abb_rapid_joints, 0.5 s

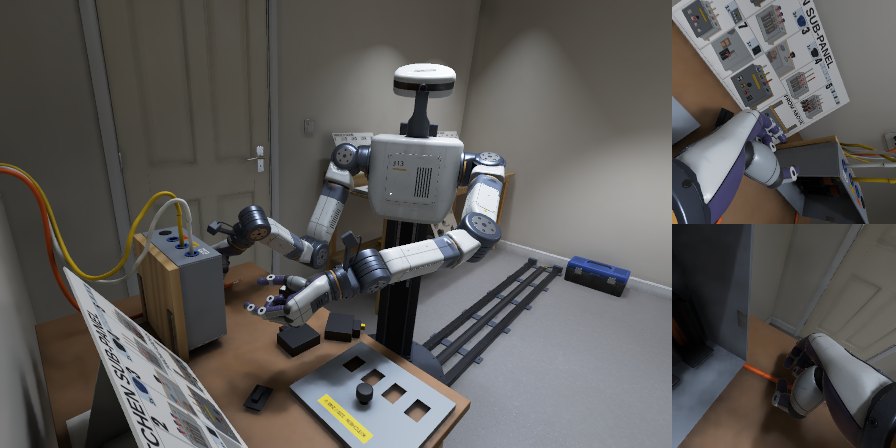R joints 23 12 15 102 144 109 -94, 503 -500 35, 30 -14 -94, -42 -91 0, 8, tips 17 31 106, 18 63 108, 6 44 74, -10 40 66, -22 39 60. L joints 68 -6 -72 44 95 -17 71, 708 -251 160, -4 -100 -4, -92 2 39, 26, tips 15 -19 125, 15 -75 125, 6 -43 74, -10 -40 66, -22 -39 59. Torso joints 636. Base. Camera 1222 20 497, -92 -22 -32, -25 97 4
T_ROB_R: MoveAbsJ [23.0,12.2,14.9,101.5,143.7,109.4,-94.2], vmax, fine, tool0;
T_ROB_R: g_MoveTo 7.9;
T_ROB_R: Set_thumb [17.4,30.6,106.1];
T_ROB_R: Set_index [17.9,63.1,108.0];
T_ROB_R: Set_middle [6.2,43.9,74.3];
T_ROB_R: Set_ring [-10.1,40.2,66.0];
T_ROB_R: Set_little [-21.5,39.2,59.7];
T_ROB_L: MoveAbsJ [68.2,-6.2,-71.7,44.2,94.8,-16.5,71.3], vmax, fine, tool0;
T_ROB_L: g_MoveTo 25.6;
T_ROB_L: Set_thumb [14.8,-18.6,124.6];
T_ROB_L: Set_index [15.2,-74.8,125.2];
T_ROB_L: Set_middle [6.1,-43.5,74.1];
T_ROB_L: Set_ring [-10.3,-39.6,65.8];
T_ROB_L: Set_little [-21.9,-39.3,59.1];
Set_torso [636.2];
Set_base [0.0,0.0,0.0];

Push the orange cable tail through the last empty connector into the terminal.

T_ROB_R: MoveAbsJ [23.0,11.9,14.8,99.3,143.3,107.9,-92.8], vmax, fine, tool0;
T_ROB_R: g_MoveTo 8.0;
T_ROB_R: Set_thumb [17.4,30.4,106.1];
T_ROB_R: Set_index [17.8,62.9,107.2];
T_ROB_R: Set_middle [6.1,43.2,73.7];
T_ROB_R: Set_ring [-10.2,40.5,65.4];
T_ROB_R: Set_little [-20.9,39.4,59.1];
T_ROB_L: MoveAbsJ [68.2,-6.2,-71.7,44.1,94.9,-16.6,71.2], vmax, fine, tool0;
T_ROB_L: g_MoveTo 25.8;
T_ROB_L: Set_thumb [15.0,-18.4,124.6];
T_ROB_L: Set_index [15.2,-74.6,125.2];
T_ROB_L: Set_middle [5.8,-43.8,73.7];
T_ROB_L: Set_ring [-10.3,-39.7,65.9];
T_ROB_L: Set_little [-21.6,-39.2,59.1];
